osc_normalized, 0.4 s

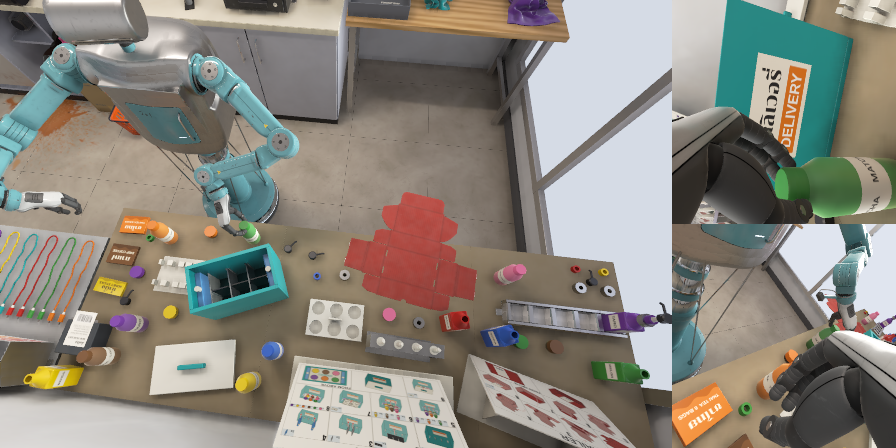R 501 -220 262, -1 1 -100, -38 93 1, 16, tips 15 31 124, 21 62 125, 4 62 125. L 442 326 143, 1 54 -84, -100 -6 -5, 30, tips 15 -24 124, 21 -69 125, 4 -69 125. Base. Camera 824 732 1205, -37 -5 -93, -12 99 -1

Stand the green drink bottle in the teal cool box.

[0.000, 0.000, 0.000, 0.000, 0.000, 0.000, 0.66, 0.000, 0.000, 0.000, 0.000, 0.000, 0.000, 0.000, 0.000, 0.000, -0.006, 0.000, 0.282, 0.001, 0.001, -0.059, 0.69, 0.003, -0.051, -0.016, -0.001, 0.031, -0.014, 0.002, 0.025, -0.006, 0.000, 0.000, 0.000]
